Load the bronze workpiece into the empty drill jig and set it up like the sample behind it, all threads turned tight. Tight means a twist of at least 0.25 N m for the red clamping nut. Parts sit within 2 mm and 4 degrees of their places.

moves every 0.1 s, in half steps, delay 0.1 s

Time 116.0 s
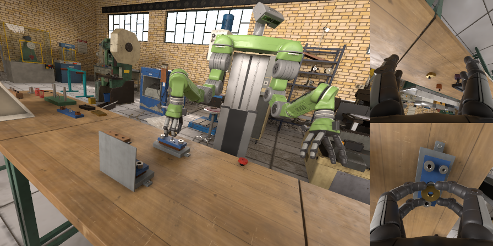C518 R494575435500600500528500596013t519485630i518514630m482518630r482480631e530532500 L637562388495588453598513515126t518575647i518425647m482426647r482574646e647538488

R501504503
R501506503
R501508503
R502508501
R501508503
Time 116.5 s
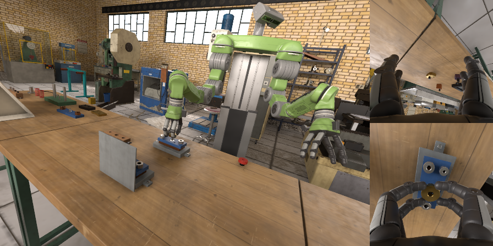C518 R494577435500600500528500596013t519484630i518514630m482518630r482480631e530533500 L637562388495588453598513515126t518575647i518425647m482426647r482574646e647538488

R500510504
R499508502
R499510502
R499508502
R500508504
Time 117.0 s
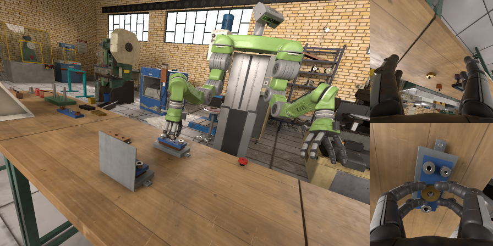C518 R494580435500600500528500596013t519484630i518513630m482518630r482480631e530534501 L637562388495588453598513515126t518575647i518425647m482426647r482574646e647538488

R500508504
R499506502
hold
hold
Ri500494496m500492496r500511494
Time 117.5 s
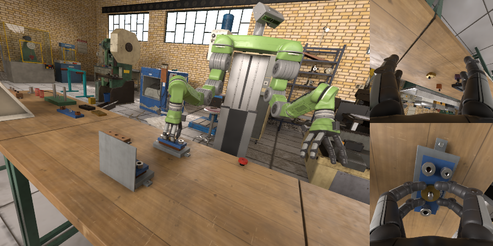C518 R494582435500600500528500596013t519484630i518513630m482518630r482480631e530535501 L637562388495588453598513515126t518575647i518425647m482426647r482574646e647538488

Rt500501500i500498499m500497499r500504498
Rt500499500i500501500m500501500r500499500
Rt500498500
Rt500497500i500503500m500502500r500498500
R501500503t500497500i500503500m500503500r500497500
Rt500495500i500507500m500505500r500495500
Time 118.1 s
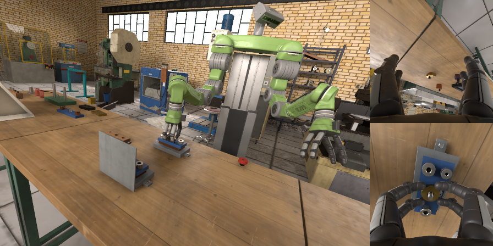C518 R494582435500600500528500596016t519482630i518514630m482519630r482478631e530535501 L637562388495588453598513515126t518575647i518425647m482426647r482574646e647538488

Ri500507500m500503500r500497499
Rm500502500r500500499
Rr500502499
Rr500502500
hold
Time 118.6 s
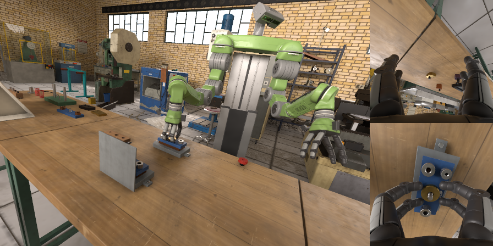C518 R494582435500600500528500596029t519477630i518522630m482523630r482476630e530535501 L637562388495588453598513515126t518575647i518425647m482426647r482574646e647538488

hold
R501474503t500497500i500503500m500503500r500498500
R509454500500496500500i500504500r500497500
R550458491500476500500
R593472480500454500500
R616484475500440500500
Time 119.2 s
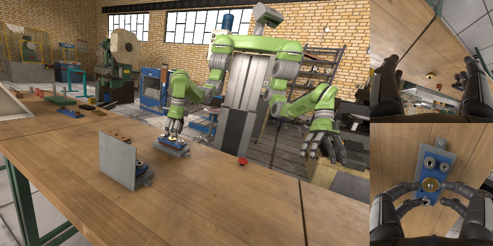C518 R498575434500600500520500598035t519474630i518526630m482525630r482474631e532532501 L636561388496588453598513515126t518575647i518425647m482426647r482574646e647538488

R625492473500430500500
R625498473500424500500
R624500474501422498500
R624500474501420498500
R622500473500420500500
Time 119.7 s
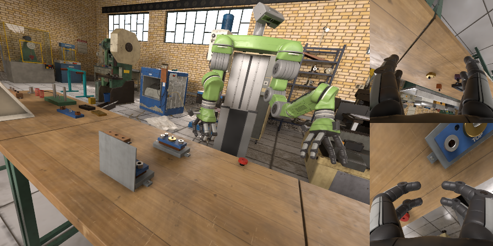C518 R532573426499600500455500589036t519474630i518526630m482526630r482474631e546530500 L637562388495588453598513515126t518575647i518425647m482426647r482574646e647538488

R624502474500422500500
R622504473499424497500
R616512475499432497500
R606522478499442497500
R572528485499460497500
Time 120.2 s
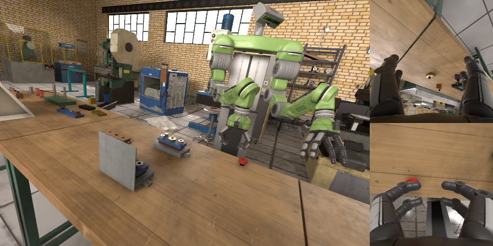C518 R568576418499600501405499531036t519474630i518526630m482526630r482474631e562527493 L637562388495588453598513515126t518575647i518425647m482426647r482574646e647538488

R538528493498476499500
R513518498496488498500
hold
R496500503
hold
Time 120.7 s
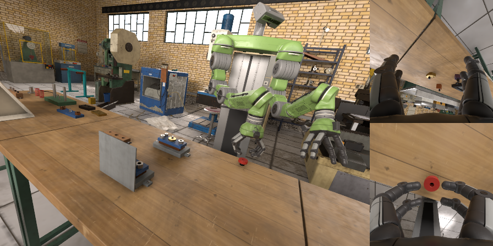C518 R576581416500600500401500514036t519474630i518526630m482526630r482474631e564528492 L637562388495588453598513515126t518575647i518425647m482426647r482574646e647538488

hold
hold
hold
R498498504
R495498504
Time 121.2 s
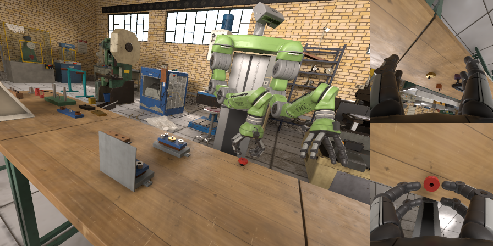C518 R576581416500600500401500515036t519474630i518526630m482526630r482474631e564528492 L637562388495588453598513515126t518575647i518425647m482426647r482574646e647538488

hold
hold
hold
R498522499
R499544497
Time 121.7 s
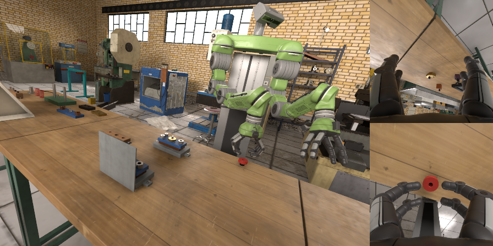C518 R576581416500600499401500515036t519474630i518526630m482526630r482474631e563529492 L637562388495588453598513515126t518575647i518425647m482426647r482574646e647538488

R498544499
R497534501500500500500
R499518502
hold
hold
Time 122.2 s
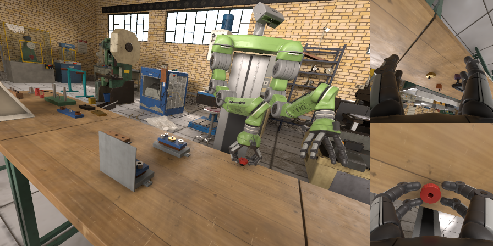C518 R576591416500600500401500515036t519474630i518526630m482526630r482474631e563532492 L637562388495588453598513515126t518575647i518425647m482426647r482574646e647538488

hold
hold
R499502502t500507500i500495500m500495500r500505500
R501504503
Rm500495500r500505500
R500500504i500495500m500495500r500505500
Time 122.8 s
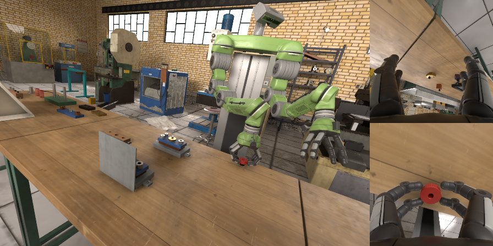C518 R576591416500600500401500515028t519479630i518523630m482522630r482477631e563532492 L637562388495588453598513515126t518575647i518425647m482426647r482574646e647538488

Ri500495500m500495500r500505500
Rt500496500m500495500r500505500
Rt500498500i500499500m500499500r500501500
Rt500503498i500495497m500494497r500506497
Rt500507497i500490495m500490495r500511494
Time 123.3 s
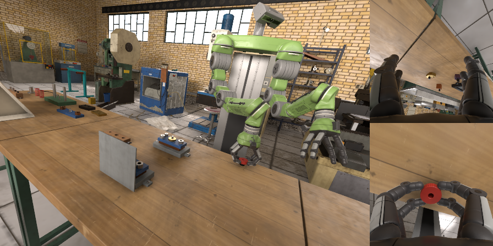C518 R576591416500600500401500515024t519479630i518519631m482518631r482481631e563533492 L637562388495588453598513515126t518575647i518425647m482426647r482574646e647538488

Ri500490495m500490495
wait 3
Rt500505498i500491496
R499496502r500510495
hold
Rt499506497i500490495m500491495
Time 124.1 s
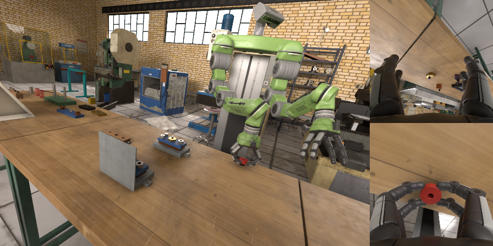C518 R576591416500600500401500515019t519481630i518517629m482515629r482483630e564533492 L637562388495588453598513515126t518575647i518425647m482426647r482574646e647538488

hold
Rr500511495
R501494503i500489495m500490495
R501484503t500507496i500489494
R498470504
R498444504500506500500m500489494r500511494
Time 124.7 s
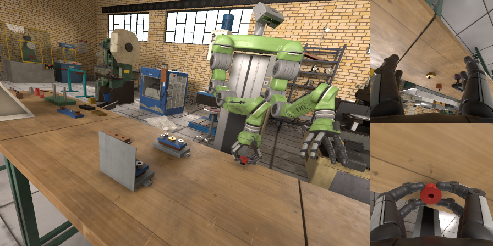C518 R576588416500600500401500515019t518482629i518516629m482515629r482484629e564531492 L637562388495588453598513515126t518575647i518425647m482426647r482574646e647538488

R494418503500510500500i500488494m500488494r500512494
R473410508500514500500
R446420516500516500500
R417442523500518500500
R399464526502520501500
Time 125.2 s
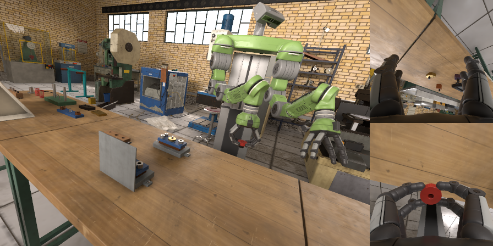C518 R565568418500600499404500528018t518482629i518516629m482515629r482484629e559524494 L637562388495588453598513515126t518575647i518425647m482426647r482574646e647538488

R391482529503522499500
R391492529503522499500
R391494529502522501500
R391496529502520501500
R391498529501520503500
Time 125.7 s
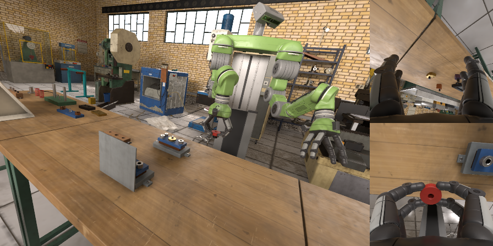C518 R535566425501600500412501547018t518482629i518516629m482515629r482484629e547523499 L637562388495588453598513515126t518575647i518425647m482426647r482574646e647537488

R393500528501520503500
R391500529500520500500
R392502527500520500500
R396506527501518503500t501508495
R403510527501514503500
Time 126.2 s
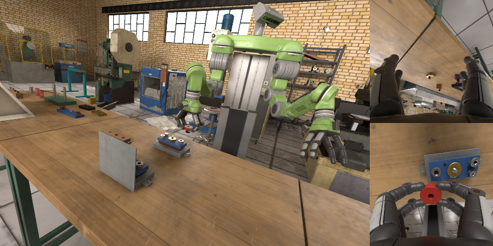C518 R508566432501600500421501561018t518482629i518516629m482515629r482484629e538523501 L637562388495588453598513515126t518575647i518425647m482426647r482574646e647538488

R428516520499508502500
R457520513499504502500
R482516508
R498508504
R504502502
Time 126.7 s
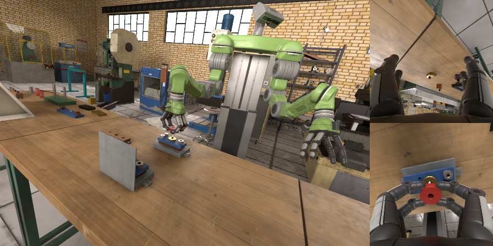C518 R494571435500600500425500566018t519482629i518516629m482514629r482484629e531524501 L637562388495588453598513515126t518575647i518425647m482426647r482574646e647538488

R502500501
hold
hold
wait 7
R504500502
hold
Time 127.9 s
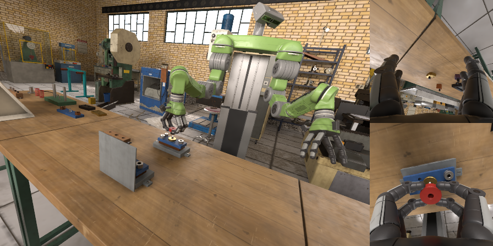C518 R494572435500600500425500566018t519482629i518516629m482514629r482484629e531525501 L637562388495588453598513515126t518575647i518425647m482426647r482574646e647538488

hold
hold
hold
R503498499
R503500499
R504502500
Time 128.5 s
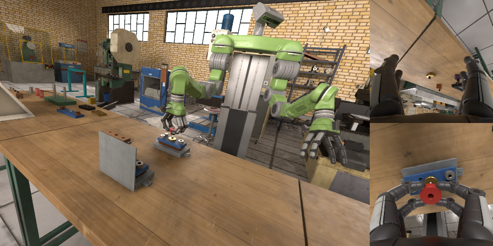C518 R494572435500600500425500566018t519482629i518516629m482514629r482484629e531525501 L637562388495588453598513515126t518575647i518425647m482426647r482574646e647538488

R504502502
R501504503
R499506502
R501506503
R501506503
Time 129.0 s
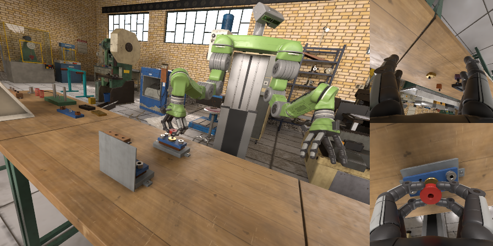C518 R495574434500600500425500566018t519482629i518516629m482514629r482484629e531526501 L637562388495588453598513515126t518575647i518425647m482426647r482574646e647538488

R501506503
R502506501
R502506501
R502504501
R504504502
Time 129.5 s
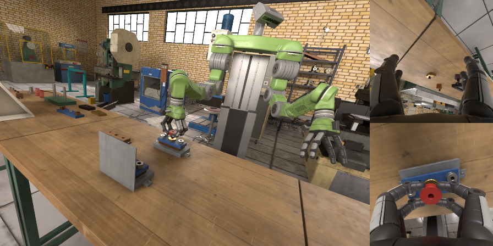C518 R494576434500600500425500566018t519482628i518516629m482514629r482484629e531527501 L637561388495588453598513515126t518575647i518425647m482426647r482574646e647537488

hold
hold
R504502502501530498500t499507497r500511496
R504502502501562498500
R502500501500586500500
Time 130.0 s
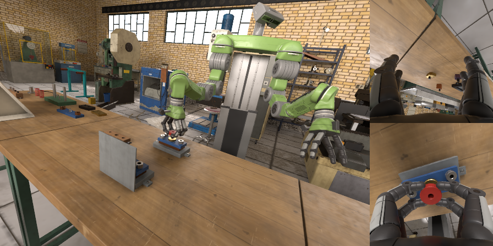C518 R494576434500600500436500577018t519482629i518516629m482514629r482484629e531528501 L637562388495588453598513515126t518575647i518425647m482426647r482574646e647538488

R502500501500602500500
R502500501500610500500
R502498501500612500500
R502498501500612500500
R502498501500610500500
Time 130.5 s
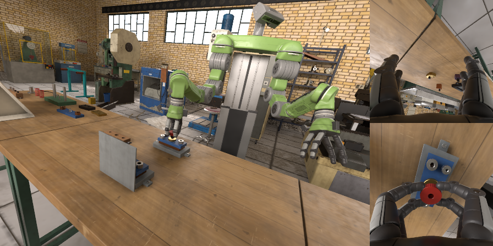C518 R495576434500600500539500592018t518482629i518516629m482515629r482484630e531533500 L637562388495588453598513515126t518575647i518425647m482426647r482574646e647538488

R502498501500610500500
R502498501500610500500
R501498503500610500500
R501498503500610500500
R501498503501610498500e495502493
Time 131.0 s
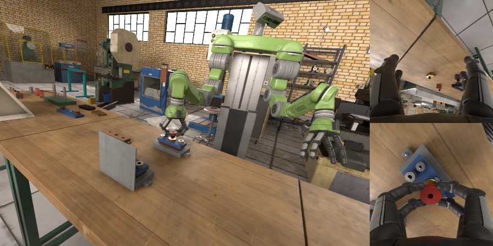C518 R495576434500600499597501522018t518482629i518516629m482515629r482484630e530536499 L637562388495588453598513515126t518575647i518425647m482426647r482574646e647538488

R501498503501610498500
R503498504500610500500
R503498504500610500500
R503498504500612500500
R503498504500612500500
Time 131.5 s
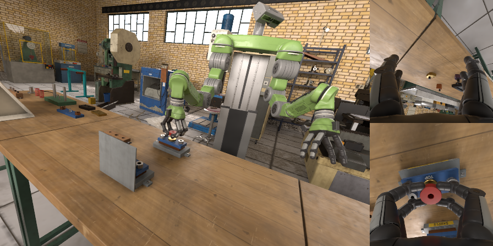C518 R494576434500600500567500426018t518482629i518516629m482515629r482484630e530539498 L637562388495588453598513515126t518575647i518425647m482426647r482574646e647537488

R503498504498610499500
R504498505498610499500
R504498505500610500500
R505498503500610500500
R505498503500610500500
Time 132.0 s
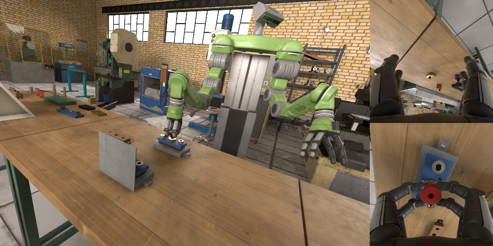C518 R494576434500600500458500409018t518482629i518516629m482515629r482484630e529541497 L636562388495588453598513515126t518575647i518425647m482426647r482574646e647537488

R505498503498608499500
R505498503498596499500
R506498501500578500500t500506497i500490495m500491496r500508496
R506498501500550500500t500502499i500496499m500497499r500503499
R504498500500524500500t500499500i500501500m500500501r500499500
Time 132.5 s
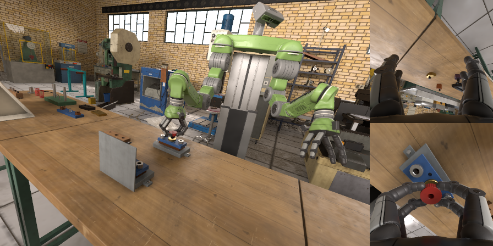C518 R494576434500600500407500464018t518482629i518517629m482515630r482484630e529542497 L636561388495588453598513515126t518575647i518425647m482426647r482574646e647537488

Rm500501500e506480506
Rt500498500i500501500m500501500r500498500e505480507
Rt500498500i500502500m500502500r500498500
Rt500494500i500505500m500506499r500494500
Rt500491502i500511500m500512499r500488500
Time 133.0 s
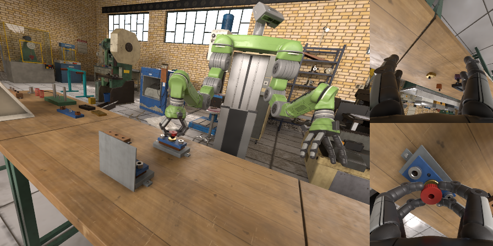C518 R494576434500600500404500470024t518479629i518519630m482519630r482481630e529541497 L637562388495588453598513515126t518575647i518425647m482426647r482574646e647537488

R504498502500484500500m500513500r500488500
R503498504500454500500t500496501i500505501m500507501r500494500
R500498504500426500500t500505500i500496501m500496501r500504500
R500498504500404500500
R501498503500392500500
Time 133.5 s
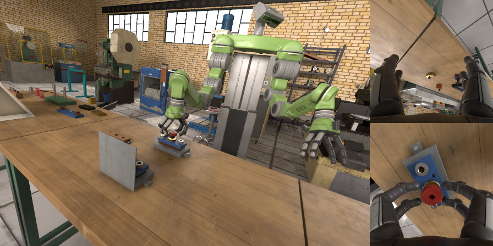C518 R495576434500600500425500434036t518474631i518526631m482527631r482473630e529541498 L637562388495588453598513515126t518575647i518425647m482426647r482574646e647537488

R502498501500386500500
R502498501500386500500r500501500
R501498503500388500500
R501498503500388500500
R501498503500388500500
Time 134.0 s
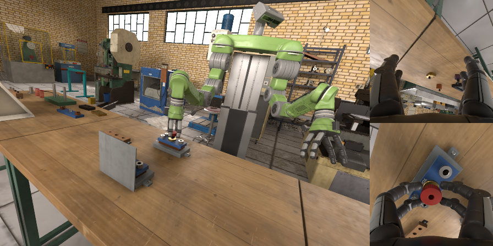C518 R495576434500600500523500403030t518477631i518523631m482524631r482476630e530537499 L637562388495588453598513515126t518575647i518425647m482426647r482574646e647537488

R501498503500388500500
R502498501500388500500
R502498501500388500500
R501498503500388500500
R501498503500388500500
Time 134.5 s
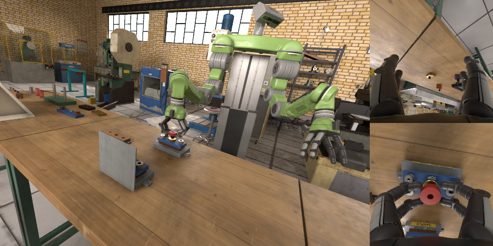C518 R495576434500600500599500484030t518477631i518523631m482524631r482476630e530533500 L637562388495588453598513515126t518575647i518425647m482426647r482574646e647537488

R501500503500388500500
R501498503500388500500
R501498503500388500500
R501498503499388502500
R502498501500388500500
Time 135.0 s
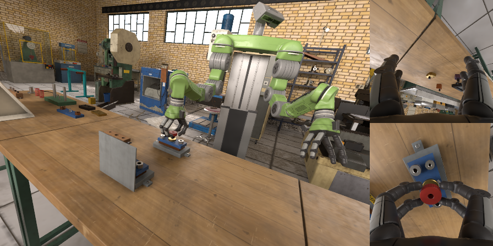C518 R495576434500600500569500572030t518477631i518523631m482524631r482476630e531529501 L637562388495588453598513515126t518575647i518425647m482426647r482574646e647537488

R502498501500388500500
R499498502500388500500
R501498503500388500500
R501498503498388499500
R501500503498388499500
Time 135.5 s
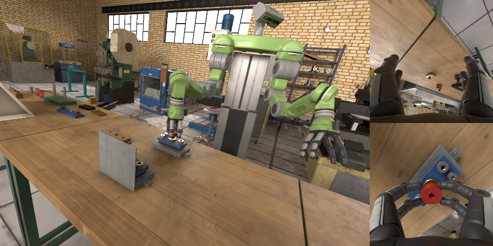C518 R495576434500600500469500595030t518477631i518523631m482524631r482476630e531524501 L637562388495588453598513515126t518575647i518425647m482426647r482574646e647537488

R501498503500388500500
R501498503499396502500t500504500i500495500m500495500r500505500
R502498501499410502500
R501498503500436500500t500504500i500495500m500495500r500505500e499476497 Le499502497
R502498501500472500500t500503499i500499499m500500499r500505500
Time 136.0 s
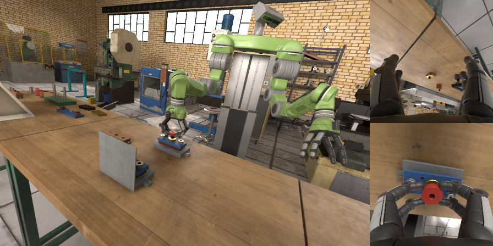C518 R495576434500600500403500526023t518481631i518520631m482520631r482481630e532518502 L637561388495588453598513515126t518575647i518425647m482426647r482574646e647538488

R502498501500494500500i500500499r500505500
Rt500498499i500498499m500498499r500501500
Rt500501498i500491496m500491497r500505497
R501498503500516500500t500505496i500485493m500486494r500511493
R501498503500544500500t500509496i500483492m500484492r500514492
